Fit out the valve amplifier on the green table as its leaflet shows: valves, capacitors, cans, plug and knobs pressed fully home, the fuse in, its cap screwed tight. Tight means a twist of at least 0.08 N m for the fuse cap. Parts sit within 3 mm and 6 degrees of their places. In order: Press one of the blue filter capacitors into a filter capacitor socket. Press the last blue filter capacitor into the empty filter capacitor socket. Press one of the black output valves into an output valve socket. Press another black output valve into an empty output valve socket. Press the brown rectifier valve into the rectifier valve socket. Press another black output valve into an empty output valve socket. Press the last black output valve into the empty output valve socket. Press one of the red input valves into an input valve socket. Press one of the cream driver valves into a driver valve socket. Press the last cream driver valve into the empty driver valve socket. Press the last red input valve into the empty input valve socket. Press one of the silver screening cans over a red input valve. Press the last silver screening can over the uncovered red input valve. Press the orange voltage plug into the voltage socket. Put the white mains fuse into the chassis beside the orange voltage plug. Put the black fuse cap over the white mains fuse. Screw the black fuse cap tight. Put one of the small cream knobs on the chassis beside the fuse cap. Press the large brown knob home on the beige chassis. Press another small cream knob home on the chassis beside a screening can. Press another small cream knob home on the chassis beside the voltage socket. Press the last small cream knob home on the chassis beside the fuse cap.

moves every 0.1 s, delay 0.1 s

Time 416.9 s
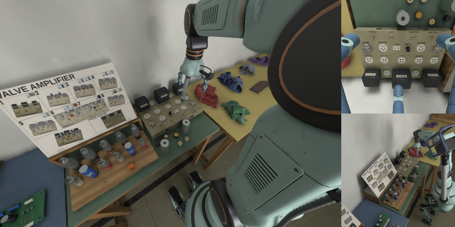C550 R519582355500600500400500493121t500431647i559535647m441535647e538508271

R498500500500501500500
hold
R500500500
R499500500t500507500i496497500m504497500
R497495498t500513500i491494500m509494500
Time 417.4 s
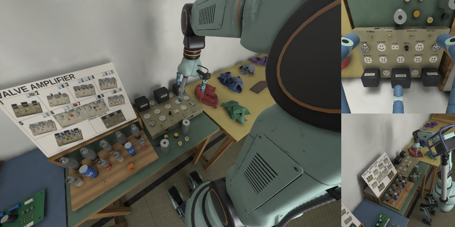C550 R518582355500600500400500495121t500431647i559535647m441535647e538508272

R492491494500499500500i491494500m509494500
R481492487500498500500t500508500i491494500m509494500
R471497480500497500500i490495500m510495500
R464503476500494500500t500503500i490495500m510495500
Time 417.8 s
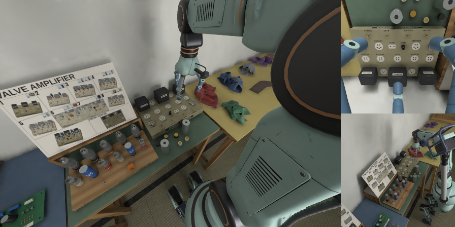C550 R514580352500600500400500494099t500444647i550529647m450529647e539508270

R461508473500491501500t500505500i490495500m510495500
R460511473500490501500t500507500i490494500m510494500
R461514474500489501500t500508500i490494500m510494500
R461516474499487501500t500511500i496497500m504497500
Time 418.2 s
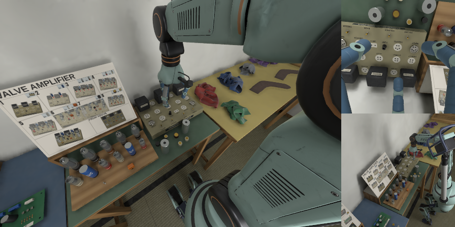C550 R497583341500600501402500482078t500449647i539523647m461523647e541507267

R462517475499486501500t500512500i495497500m505497500
R462519474499486500500t500503500i495497499m505497499
R462520475500487501500t500512497i480489494m520489494
R463522476500488501500t500504499i495497498m505497498
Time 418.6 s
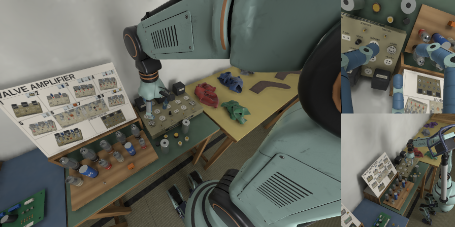C550 R481590329501600500407501463060t500461647i532519647m468519647e540508269

R464523475499489501500t500517496i484491494m516491494
R464525476499490501500t500499502i509505503m491505503
R465527477500491501500
R467530478500493501500
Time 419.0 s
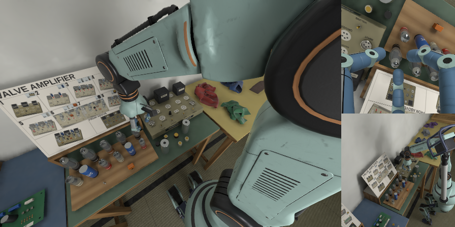C550 R465600318500600500415500448032t500472644i519511643m481511643e534509274

R469532480500495501500t500497500
R474534483
R481534487500499500500
R490528493
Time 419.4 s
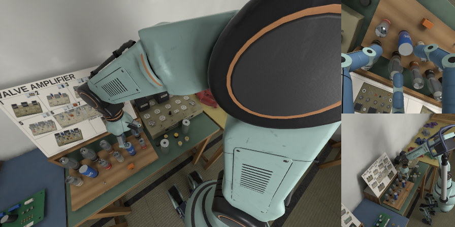C550 R452614309500600501419500441054t500465647i530518647m470518647e523512278

R496520498
R500510500
hold
hold
